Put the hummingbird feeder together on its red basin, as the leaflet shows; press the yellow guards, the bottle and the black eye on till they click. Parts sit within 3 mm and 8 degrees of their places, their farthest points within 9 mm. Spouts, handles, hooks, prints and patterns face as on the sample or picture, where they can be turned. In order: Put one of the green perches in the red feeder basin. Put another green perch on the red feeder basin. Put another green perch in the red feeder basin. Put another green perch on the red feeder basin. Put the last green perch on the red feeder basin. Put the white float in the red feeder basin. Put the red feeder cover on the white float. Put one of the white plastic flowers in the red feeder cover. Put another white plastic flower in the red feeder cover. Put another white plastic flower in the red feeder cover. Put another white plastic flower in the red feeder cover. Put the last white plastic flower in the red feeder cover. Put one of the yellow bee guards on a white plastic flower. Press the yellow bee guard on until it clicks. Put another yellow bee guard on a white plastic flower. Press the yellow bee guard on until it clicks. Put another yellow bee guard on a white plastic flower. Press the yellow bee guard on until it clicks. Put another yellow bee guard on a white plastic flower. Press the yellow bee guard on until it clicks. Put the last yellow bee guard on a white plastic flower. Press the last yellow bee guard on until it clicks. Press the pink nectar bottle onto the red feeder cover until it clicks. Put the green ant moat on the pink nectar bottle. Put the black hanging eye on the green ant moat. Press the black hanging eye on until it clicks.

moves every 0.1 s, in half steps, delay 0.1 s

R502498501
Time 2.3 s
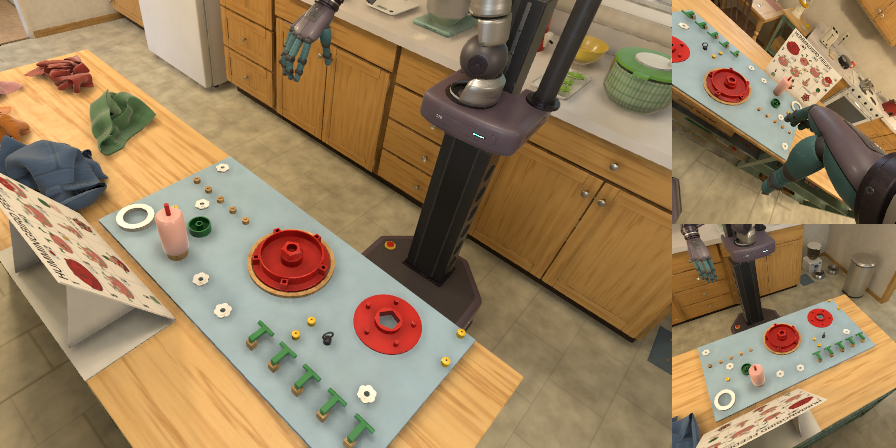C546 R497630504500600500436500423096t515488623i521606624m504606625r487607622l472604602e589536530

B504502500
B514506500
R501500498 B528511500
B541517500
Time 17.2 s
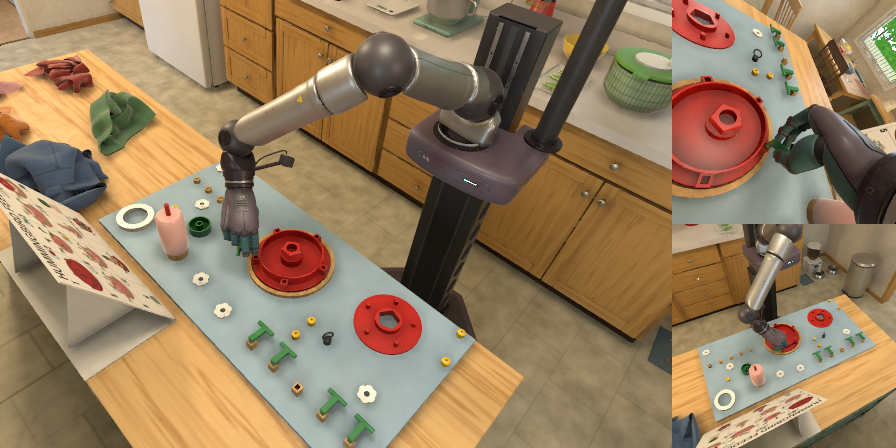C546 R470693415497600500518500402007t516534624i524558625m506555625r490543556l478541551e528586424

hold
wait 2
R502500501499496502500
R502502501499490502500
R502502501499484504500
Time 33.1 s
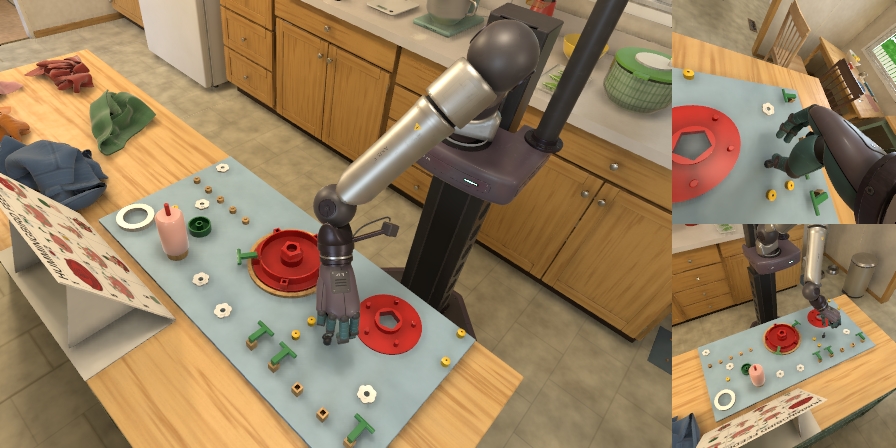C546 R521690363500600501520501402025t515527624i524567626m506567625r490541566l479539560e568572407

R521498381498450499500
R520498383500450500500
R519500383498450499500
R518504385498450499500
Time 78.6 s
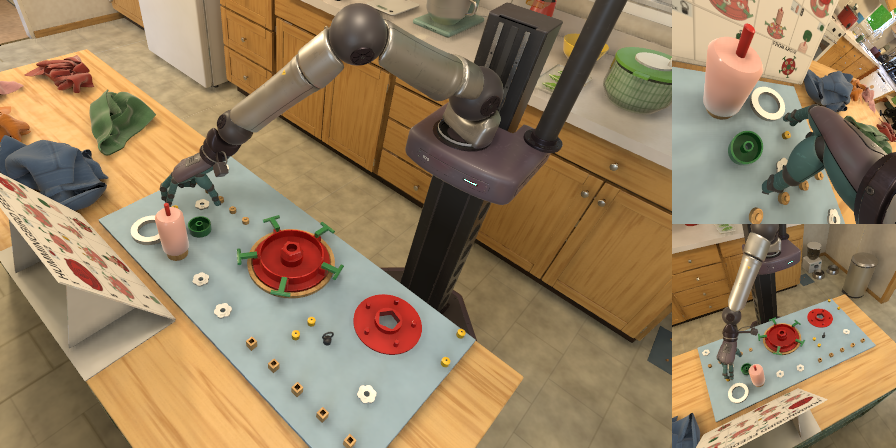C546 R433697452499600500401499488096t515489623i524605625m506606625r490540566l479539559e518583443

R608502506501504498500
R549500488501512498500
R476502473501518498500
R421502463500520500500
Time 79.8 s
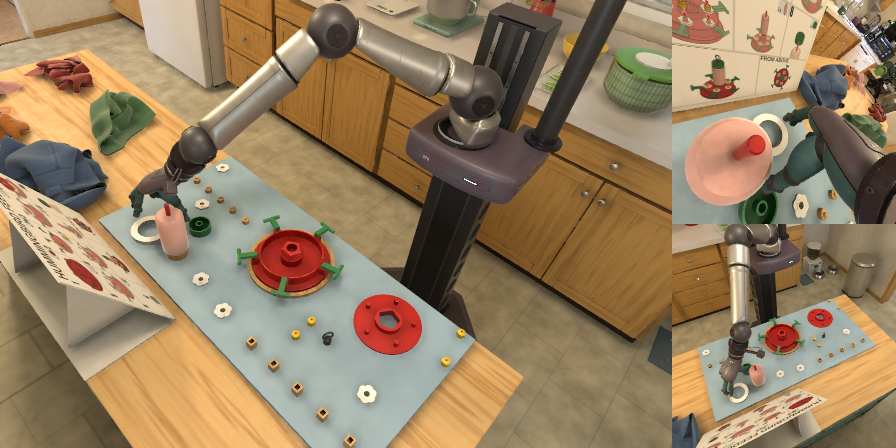C546 R412697439501600500401501514096t515489623i524605625m506606625r490540566l479539559e508592466

R475518491
hold
hold
hold
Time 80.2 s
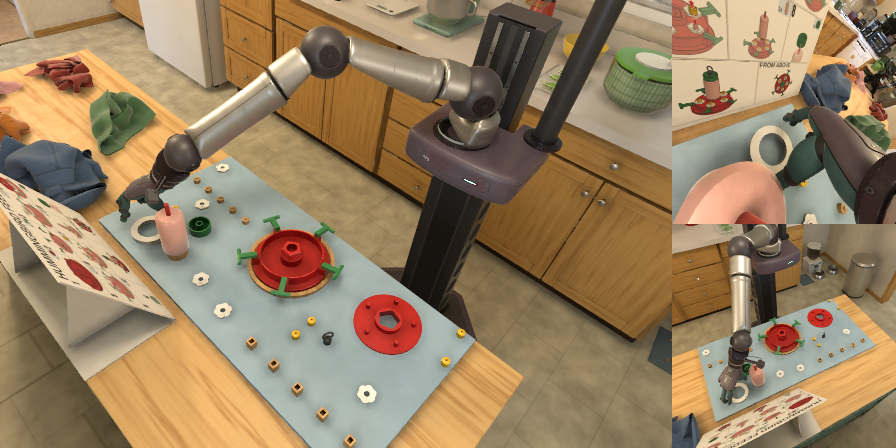C546 R407700437501600500401500517096t515489623i524605625m506606625r490540566l479539559e505602464

hold
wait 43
R502512499
R502528499
R502536499
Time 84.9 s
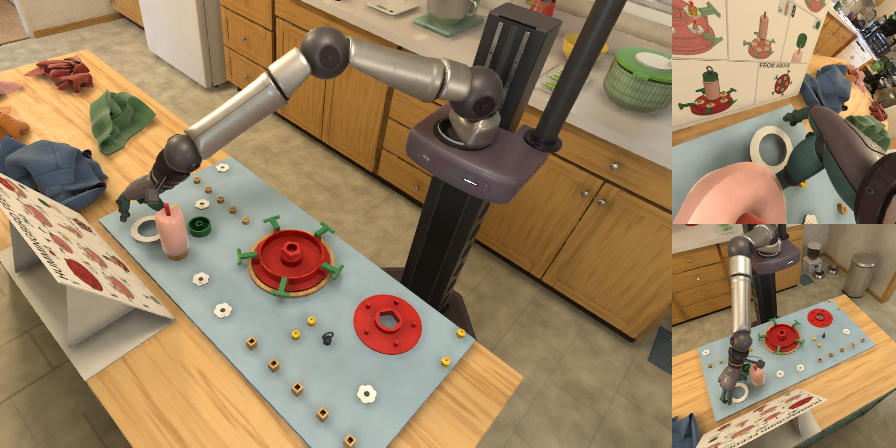C546 R407700437500600500401500517096t515489623i524605625m506606625r490540566l479539559e505602464

R502532499
R502518501
hold
hold
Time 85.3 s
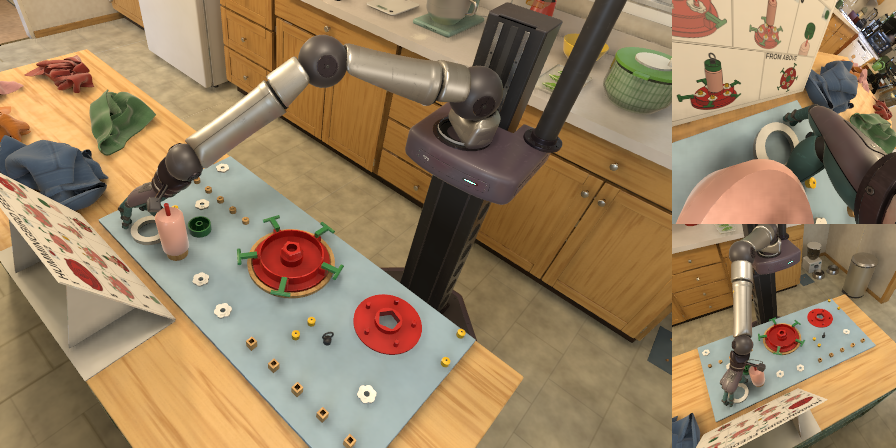C546 R407706437500600500401500517096t515489623i524605625m506606625r490540566l479539559e504606463

Rt500510502i500495501m500494500
hold
Rt500509501i500494500
Rt500505500i500495500m500494500
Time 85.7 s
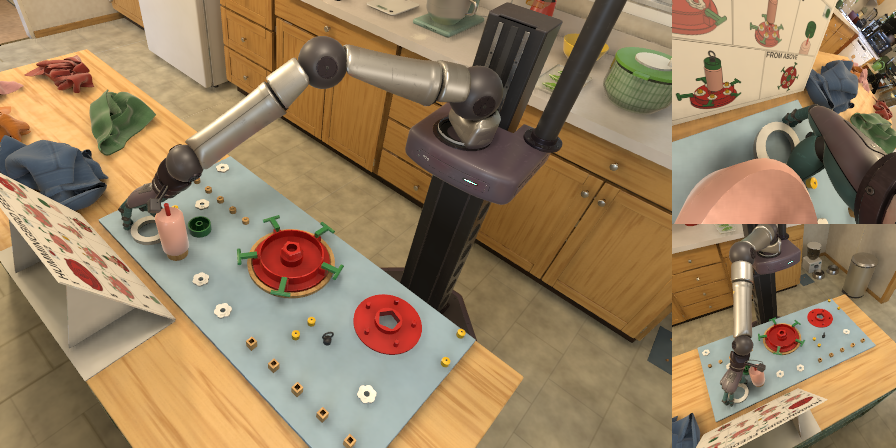C546 R407706437500600500401500517091t515495624i524601626m506601625r490540566l479539559e504606463

Rt500503500i500496500
Rt500499500i499500500m500495500
Rt500504500i500498500m500499500
Rt500511501i500495501m500497501r500501498l500501499
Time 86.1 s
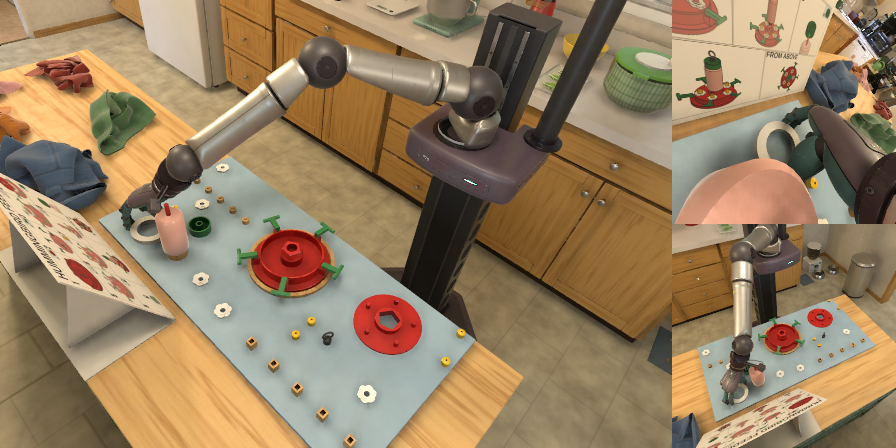C546 R407706437500600500401500517084t515498624i524597625m506597625r490540566l479539559e504606463

Rt500518501i500493501m500495500r500500497l501500497
Ri499492501m500493500l501501497
R504494501t501516501i499491501m500492500r500500497
R504480501r500500497l501501498
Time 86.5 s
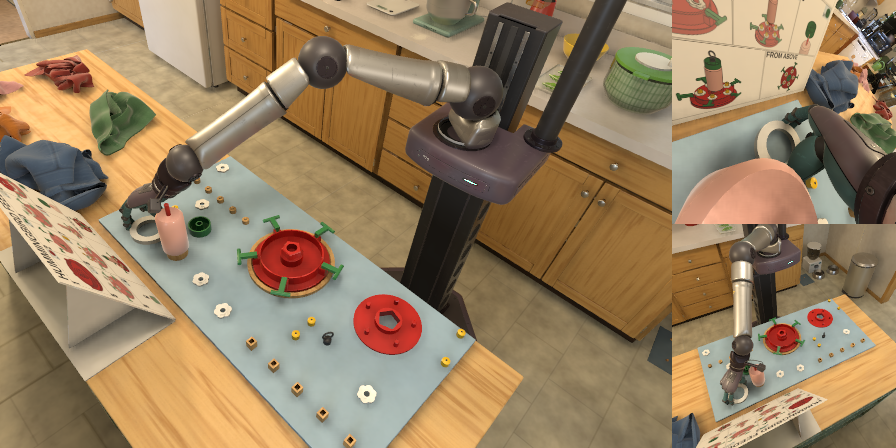C546 R407706437500600500401500517082t515501624i524597625m506597625r490540564l479539557e504606463

R504460501l500500498
R502434501r500500497l500500498
R504412499
R511386499r500501497l500501498
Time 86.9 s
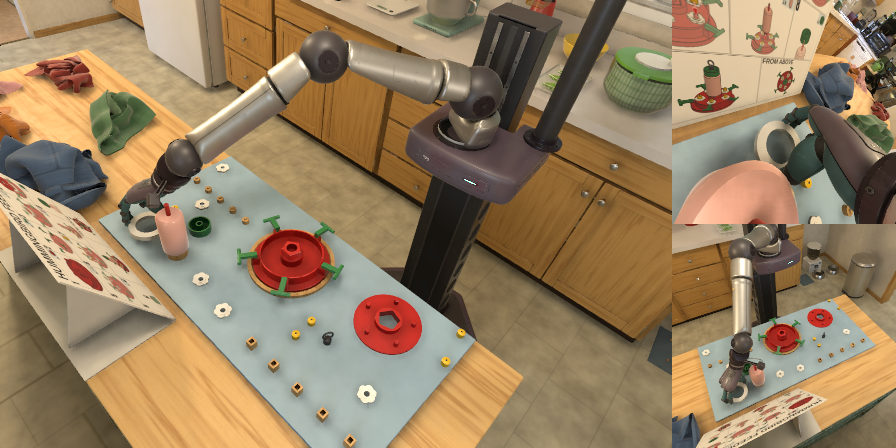C546 R407703437500600500401500517081t515501625i524596625m506597625r490540561l479540555e505603463

R518368496e527412524
R530358496
R541358494500498500500r499501498l500501498
R559366489500496500500
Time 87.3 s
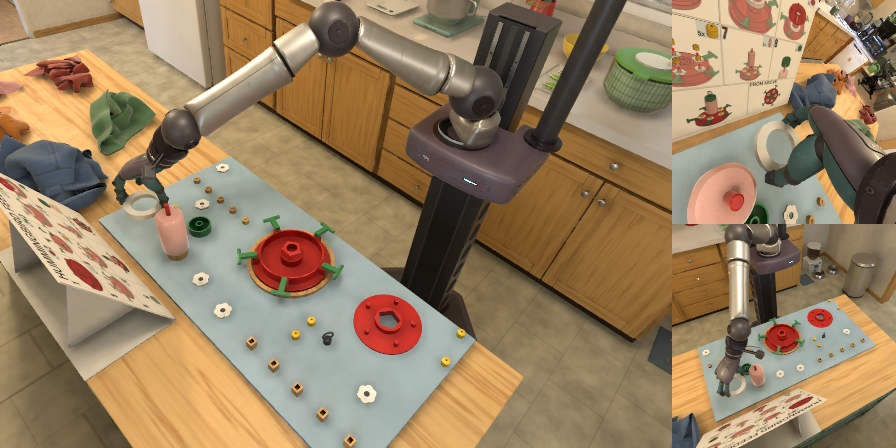C546 R409682436500600500401500517081t515501625i524596625m506597625r490541558l479541553e509589466

R579380484500494500500
R603404480501492498500r500502499
R622432476501492498500e581398507
R637466474501490498500e581410499
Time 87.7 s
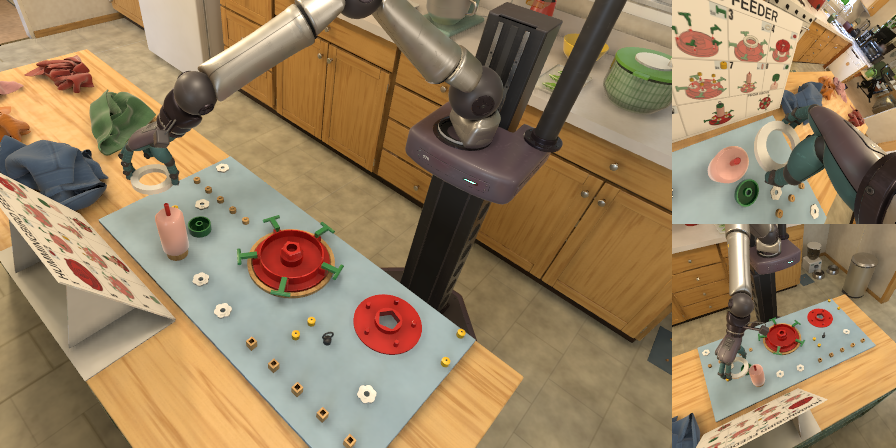C546 R420662434499600500401499514081t515501625i524596625m506597625r490542556l478542551e519570469

R644496472500490500500e579422490
R644520472498490499500
R640538473498490499500
R635552474501492498500
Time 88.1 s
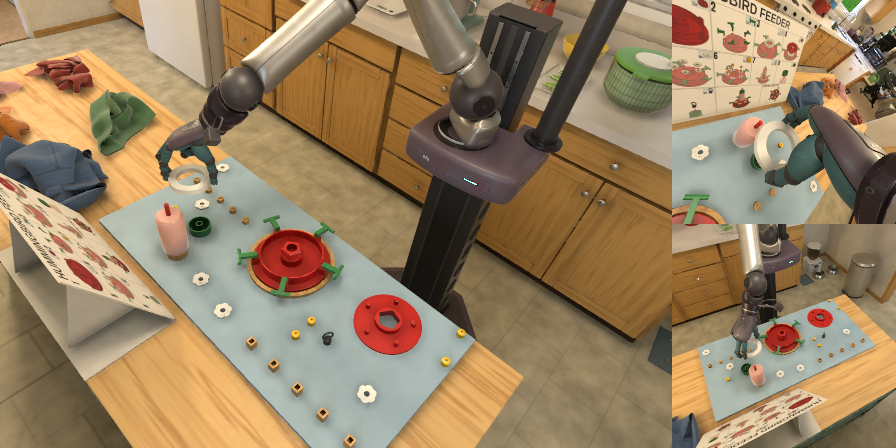C546 R442659429499600500400499509081t515501625i524596625m506597625r490543556l478542551e532556467

R633560475501492498500
R631566475501492498500e545482439
R630570476500490500500e539490438
R628572476500490500500
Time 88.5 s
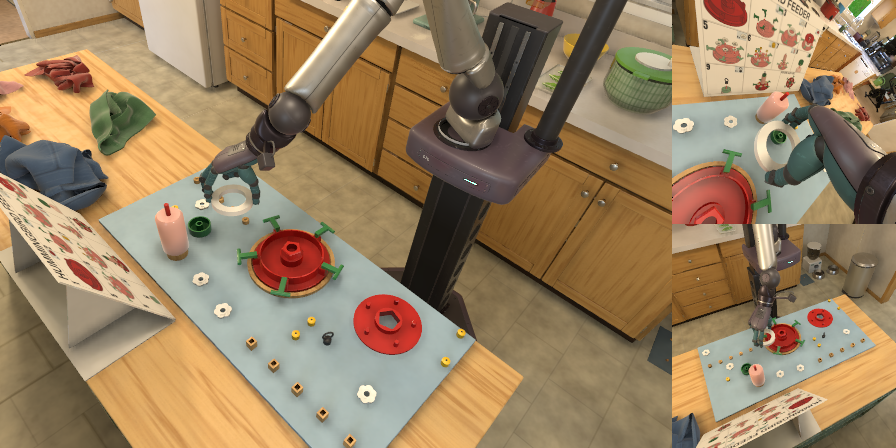C546 R464668425500600500400500504081t515501625i524596625m506597625r490543556l478542551e542551458

R626572475501492498500
R618576477499494498500
R602580481499494498500
R570574487
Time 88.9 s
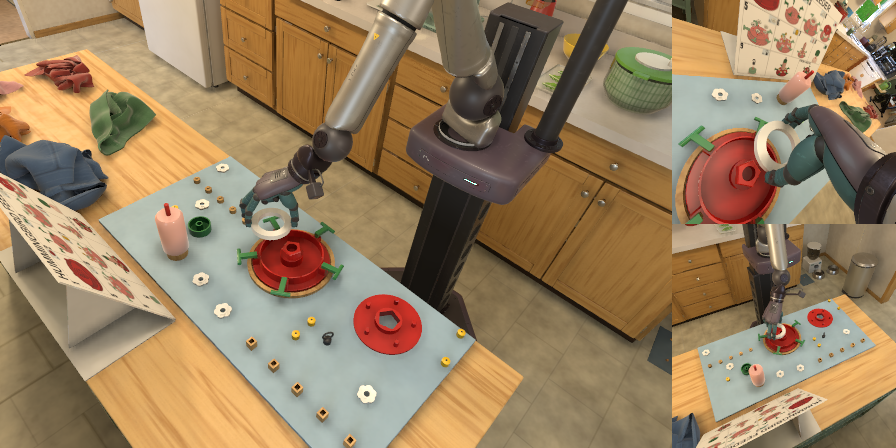C546 R484680421500600501400500499081t515501625i524596625m506597625r490543556l478542551e545551450

R537558493
R513536497
hold
hold
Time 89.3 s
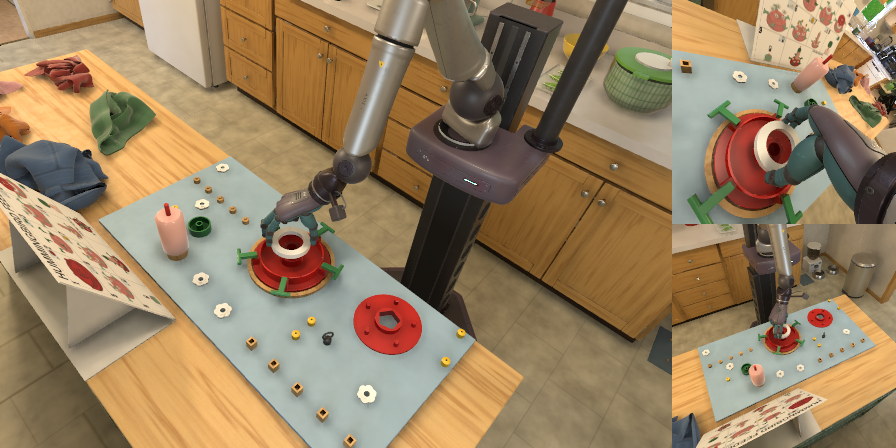C546 R493690419501600500400501497081t515501625i524596625m506597625r490543556l478542551e539556447

hold
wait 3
R499500504499500502500
hold
R499500504
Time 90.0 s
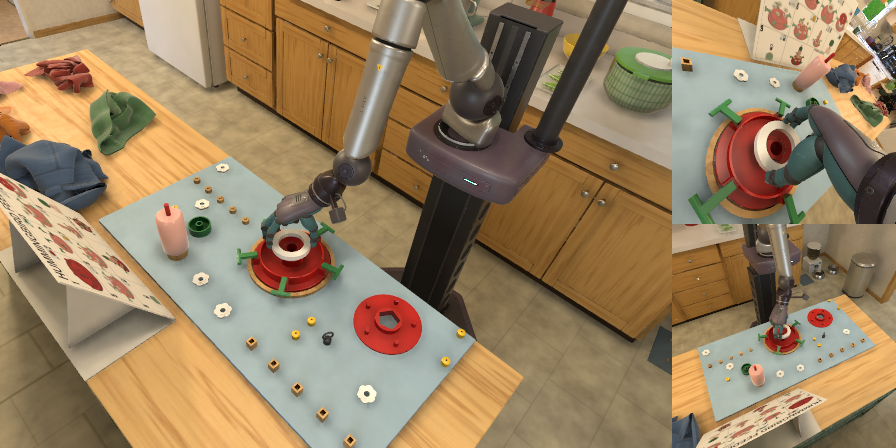C546 R493691419501600500400501497081t515501625i524596625m506597625r490543556l478542551e539557447

hold
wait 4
R504500501502500501500
R506504502
R506512502
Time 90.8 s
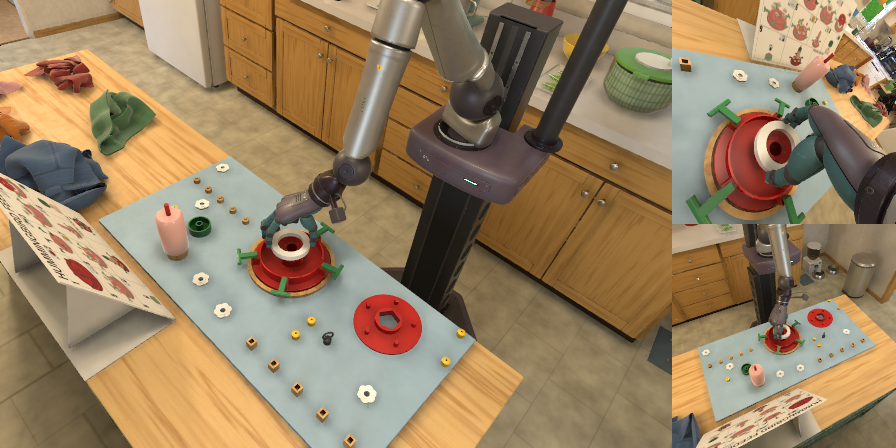C546 R493692419500600500400500497081t515501625i524596625m506597625r490543556l478542551e538557447

R504522501502500501500
R502534501
R502542501
R501544502
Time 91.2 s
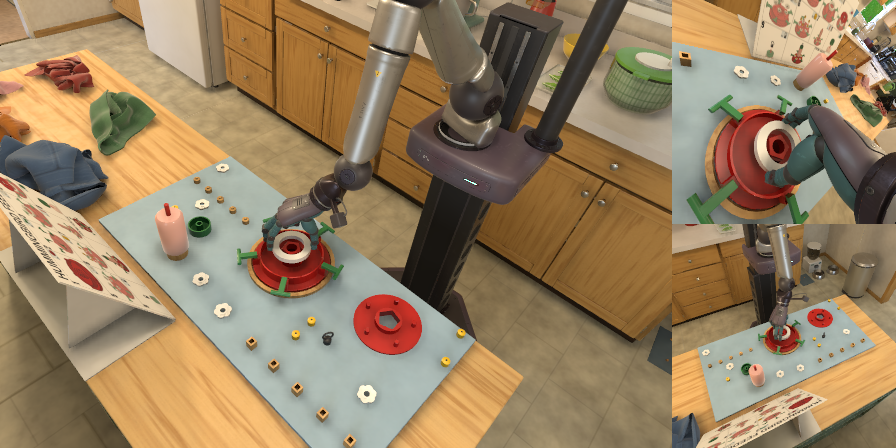C546 R493695419500600501400500497081t515501625i524596625m506597625r490543556l478542551e536559445

R501542502
R501528502
hold
hold
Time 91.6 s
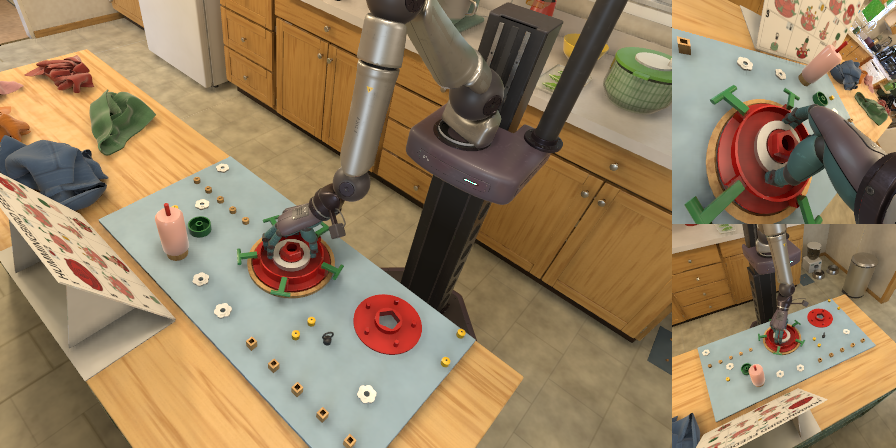C546 R493702419500600501400500497081t515501625i524596625m506597625r490543556l478542551e531565444

hold
Rt500511501i499493501m501494500
Rt500504500i500498500m500498500
Rt500499500i500501500m500501500
Rt500497500i500504500m500503500
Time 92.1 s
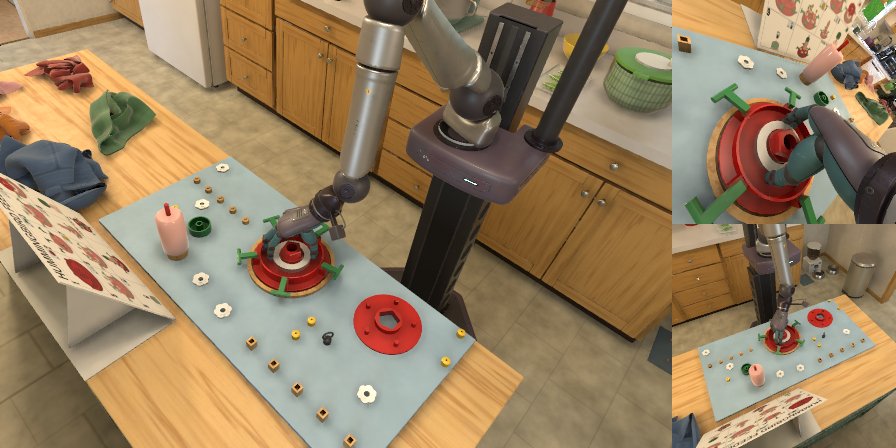C546 R493702419500600501400500497083t515499624i524597625m506597625r490543556l478542551e530566444

Rt500496500i500505500m500505500
Rt500493500i500505500m500506500r500498503l500498504
Rt500495500i500502500m500502500r500497504l500499503
Rr500498507l501498506
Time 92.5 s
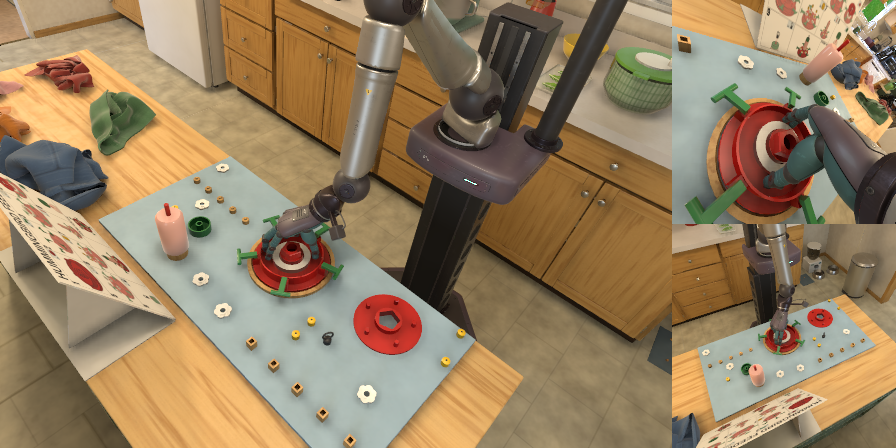C546 R493702419500600501400500497095t514493624i524603625m506603625r490542557l478540553e530566444

R499496502r500500504l501499504
R499476502i500499500r500500503l500500503
R504450499500498500500r500500502l500500502
R525426484500494500500r500500502
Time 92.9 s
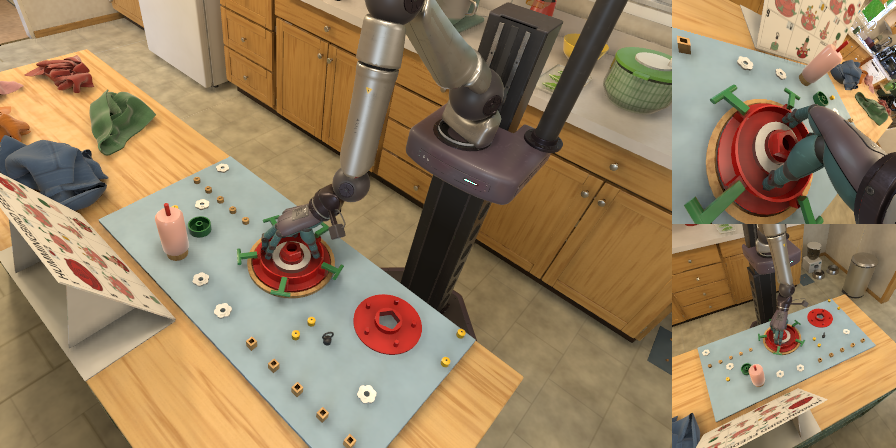C546 R493701419500600501400500497095t515492624i524602625m506602625r490541563l478540557e531565444

R552420466500486500500t500505500i500494500m500494500r500500503l501499502
R581442445500478500500t500511500i500488500m500488500
R603474430499472498500t500511500e552474476
R616498421499470498500t500503500i500499500m500498500
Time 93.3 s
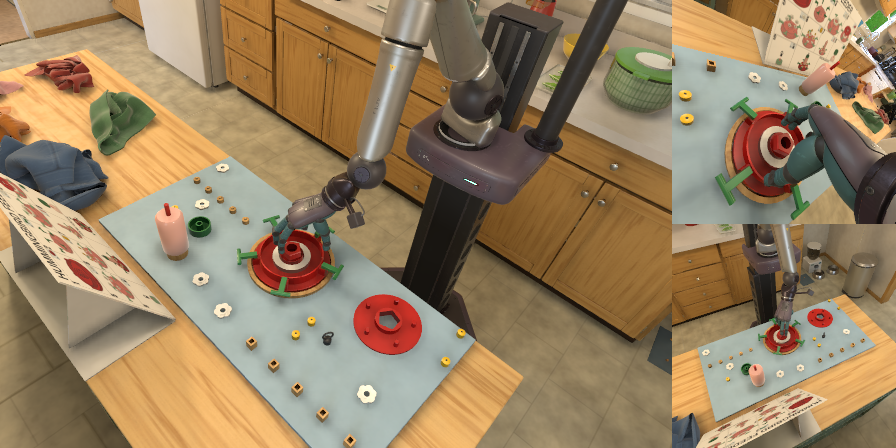C546 R502689413499600501401499489079t515500625i524592626m506594625r490541566l479539560e541555445

R619508416498468499500t500502500i500498500m500497500
R621510416500468500500t500504500i500497500m500497500
R621512416498466499500t501511500i500493500m500493500r500500498l500501498
R621512416498468499500t500501500i500499500m500499500r500499500l500501500
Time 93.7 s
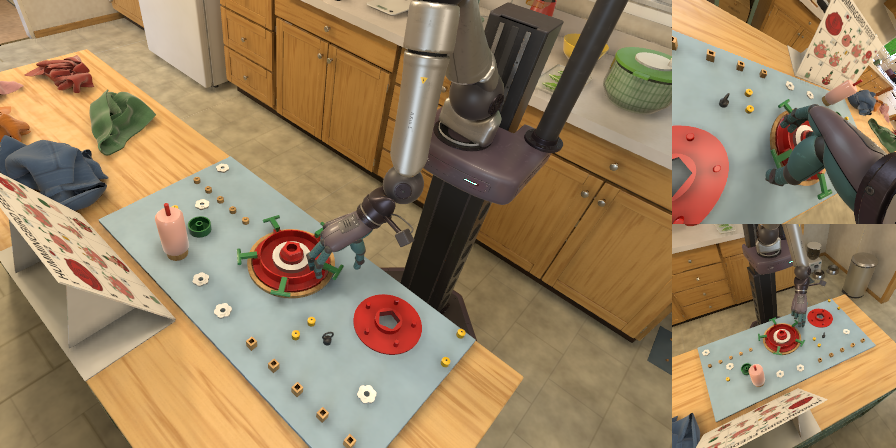C546 R521690399500600501404500471070t515504625i524589625m506589625r490541566l479539560e547555439

R619514418498468499500
R614520422498470499500i500503500r500500501l500500501
R601530431500472500500
R570540452501480498500
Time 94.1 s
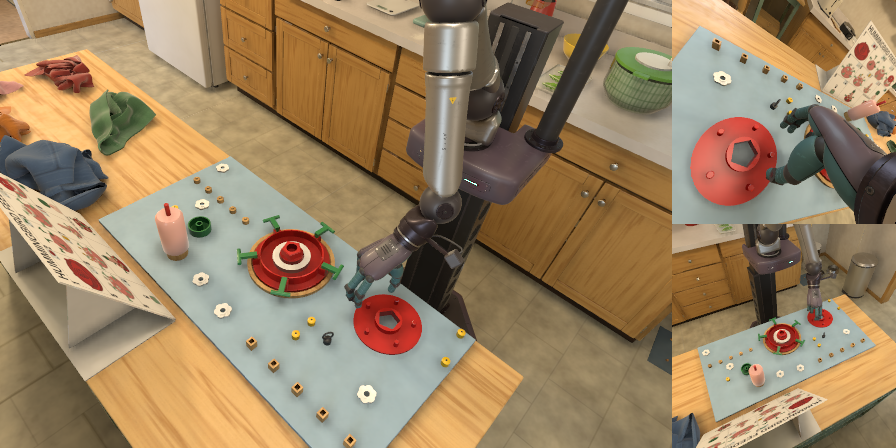C546 R540693386500600500411500455069t515505625i524589626m506589625r490540566l479539559e550558430

R540542473
R515530491498496499500
hold
hold
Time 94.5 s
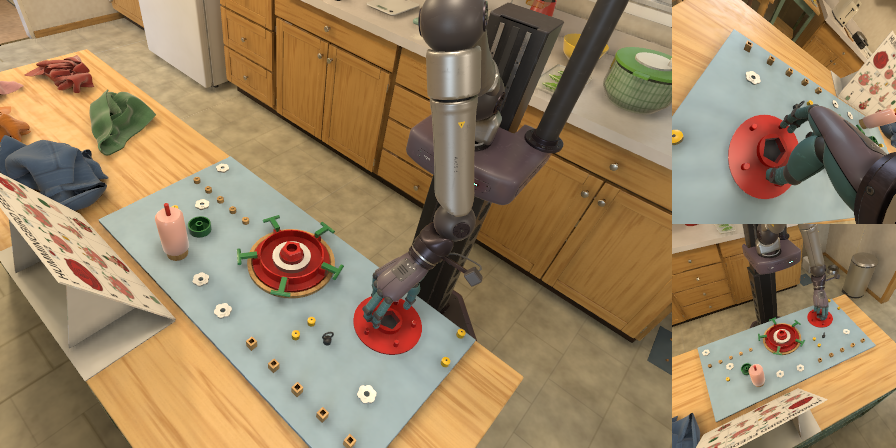C546 R547699381500600501414500449070t515504625i524589626m506589625r490540566l478539559e550565421

hold
hold
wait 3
R499512504
R499526504
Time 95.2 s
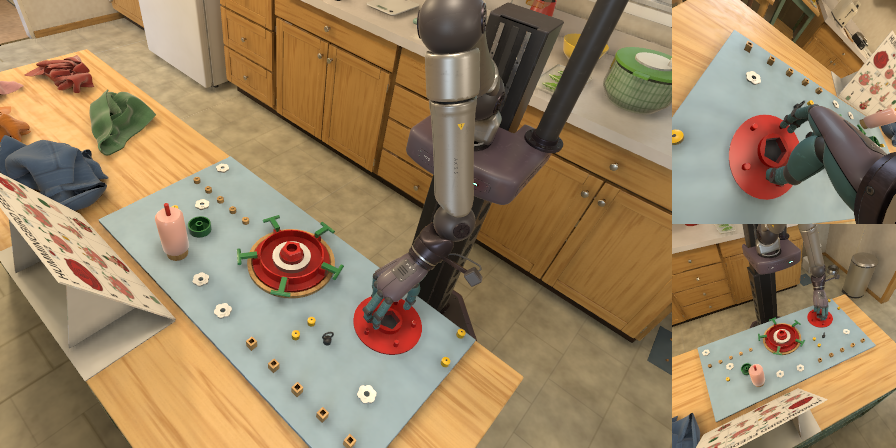C546 R547700381500600500414500449070t515504625i524589626m506589625r490540566l478539559e550566421

R497534503
R498528501
R499518504
hold
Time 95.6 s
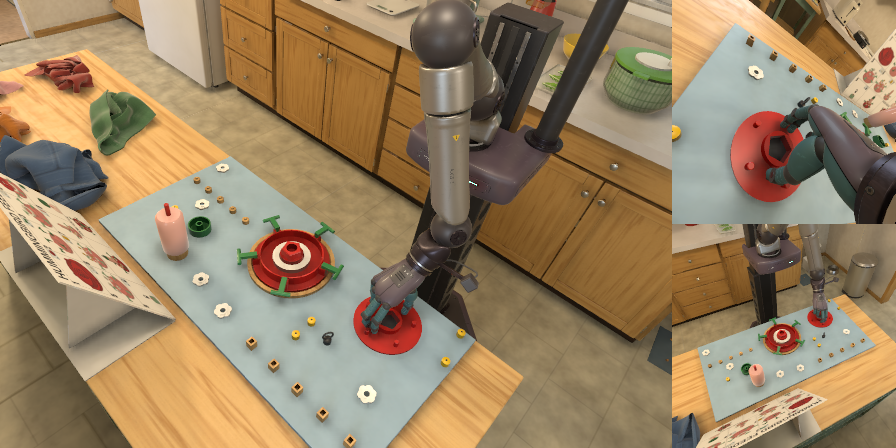C546 R547704381500600500414500449070t515504625i524589626m506589625r490540566l478539559e548570418

hold
Rt500504500i500496500m500495500
hold
Ri500496500m500495500
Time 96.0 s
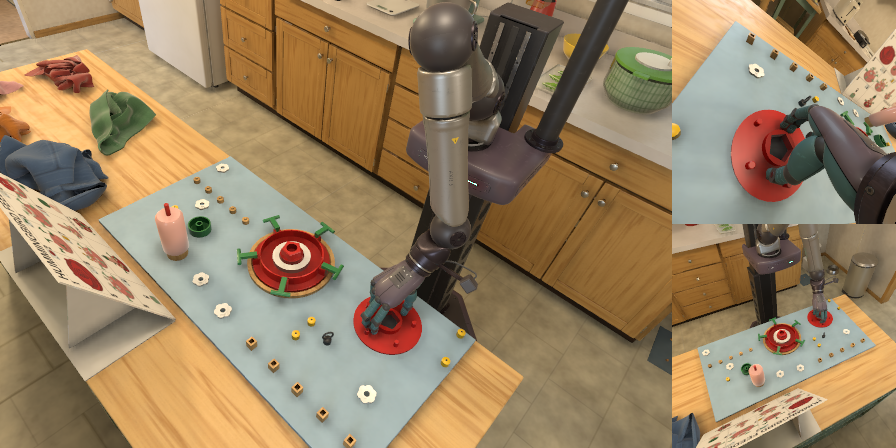C546 R547705381500600500414500449067t515506625i524588626m506587625r490540566l478539559e548571418

Rt500503500i500496500m500495500
Rt500503500i500496500m500495500
Rt500503500i500495500m500495500
Rt500504500i500495500m500495500
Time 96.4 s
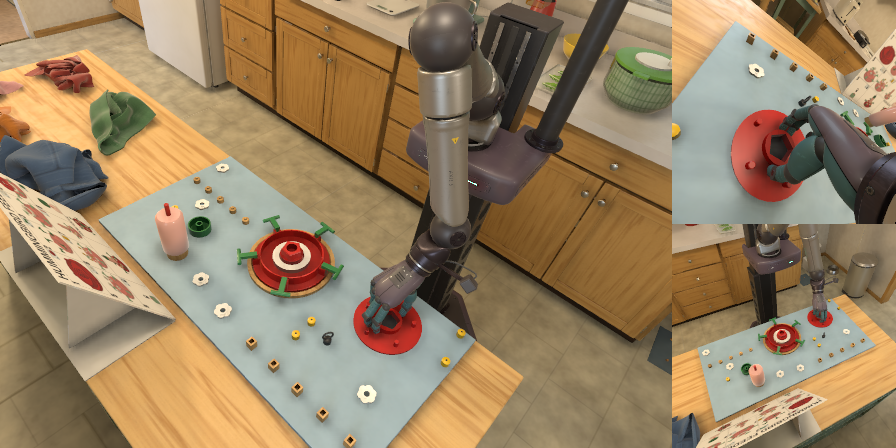C546 R547705381500600500414500449057t515510625i524583626m506581625r490540566l478539559e548571418

Ri500495500m500498500
Rt500499500i500495500m500501500
Rt500503500i500498500m500498500
Rt501512499i499495499m500494498r500500498l501500498
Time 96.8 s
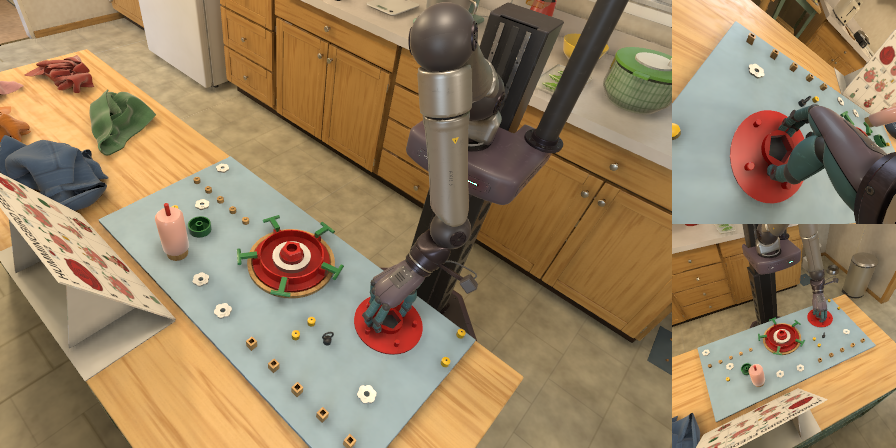C546 R547705381500600500414500449055t515509625i524578626m506580625r490540566l478539559e548571418

Rt501522497i499492498m500490497r500500497
R499496502t501523496i499490498m500490497l501500497
R499478502t501523497i499488499m500488498r500500497
R494456507i499488499r500500497l500500498e521456528
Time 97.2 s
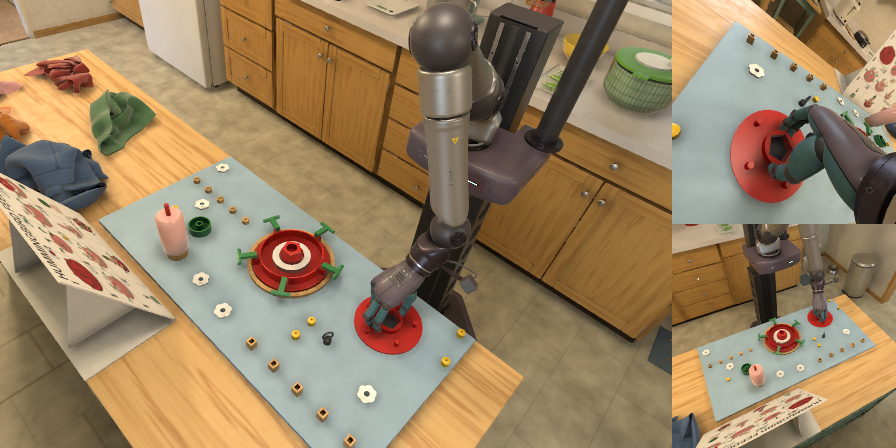C546 R547705381500600500414500449052t515512624i524578625m506578625r490540563l479539557e548571418

R472434521500506500500l500500498
R446424541500510500500r500500497l500500498
R415434562500516500500
R397454576500518500500t501523496r500501497l500501498
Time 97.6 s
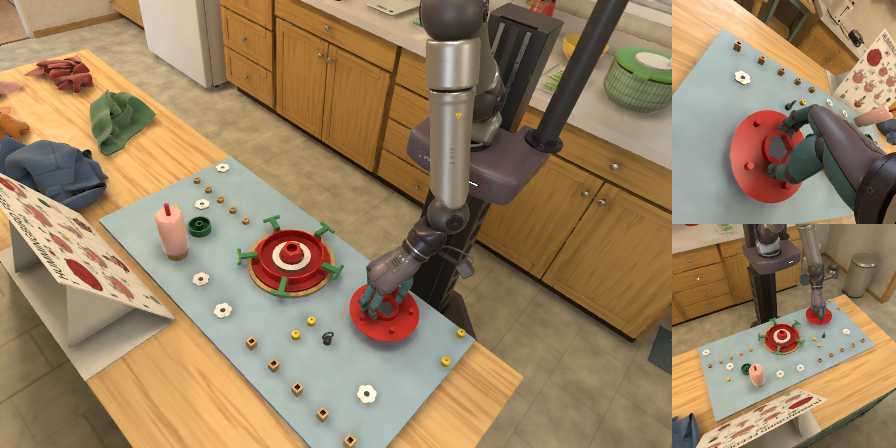C546 R542695384500600500413500452051t515511625i524578626m506577625r490540560l479540555e551562424

R385470583500522500500
R382476585500522500500
R382476585500522500500r499501498l500501498
R384476587500522500500
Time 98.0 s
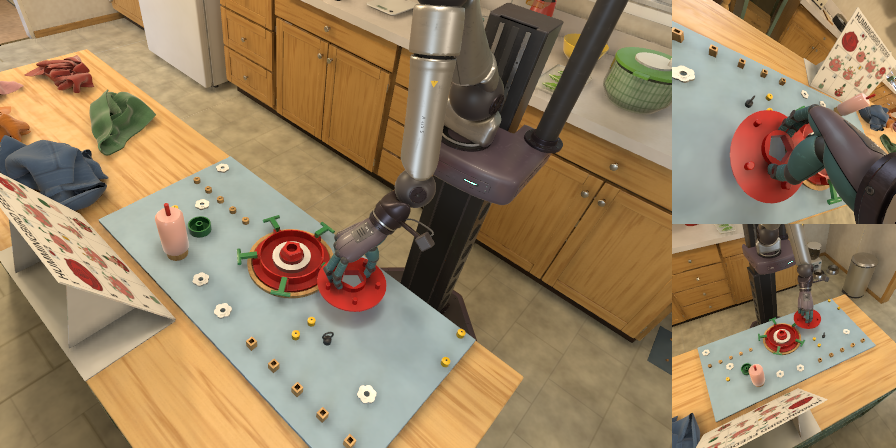C546 R523690397500600500407500462051t515511624i524578626m506577625r490541558l479540553e548555437

R382476587500522500500e486482554
R382478585500522500500r500502499l500501499e487486548
R387488582500520500500e481496540
R400500575500520500500
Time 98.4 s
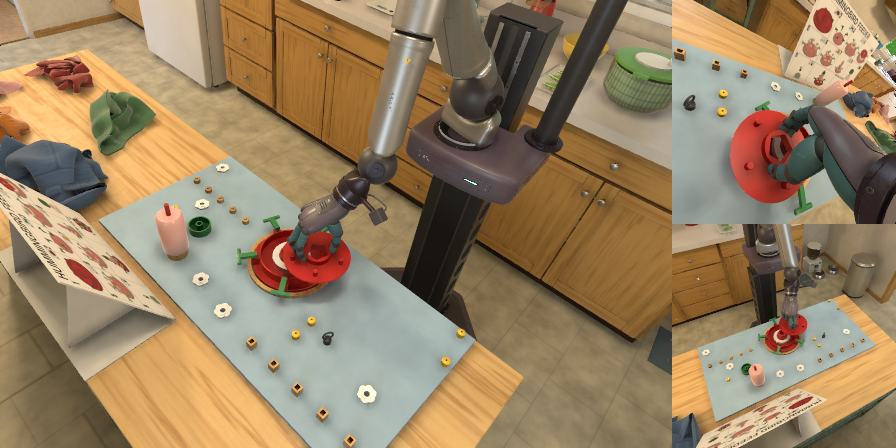C546 R504686411500600500403500474051t515511624i524578626m506577625r490542556l478542551e545552447

R430518554
R461530531
R487526511
hold
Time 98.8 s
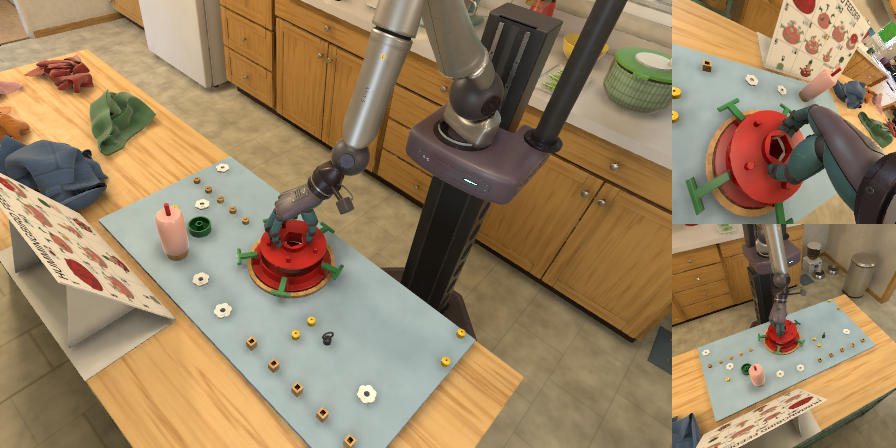C546 R493690419501600500402501481051t515511624i524578626m506577625r490543556l478542551e539554452

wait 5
R502500501
hold
hold
hold
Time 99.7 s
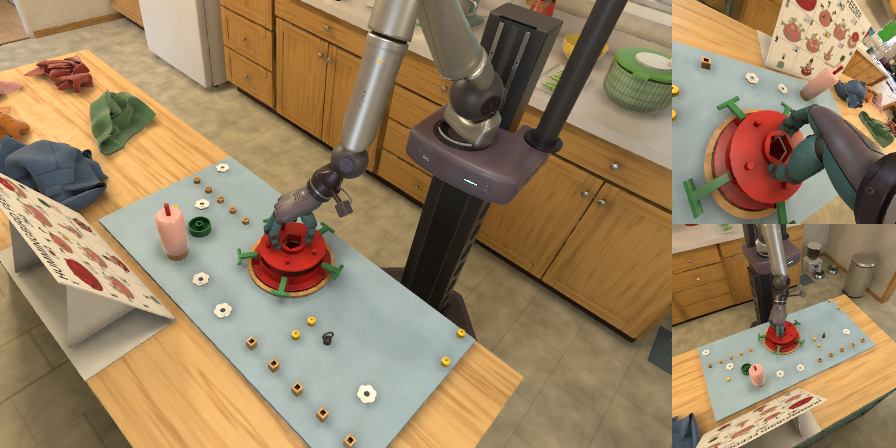C546 R493691419500600500402500481051t515511624i524578626m506577625r490543556l478542551e537556452

R501498502
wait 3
R499502502501498502500
R498504501
R499510502501498502500
R499512502
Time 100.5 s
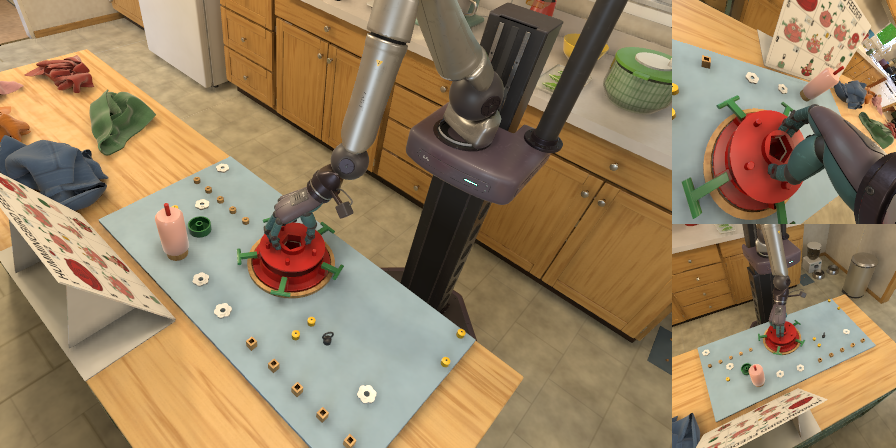C546 R493691419500600500402500480051t515511624i524578626m506577625r490543556l478542551e536557452

R501514502
R501514502
R501514502e480514505
R499512502e479514509
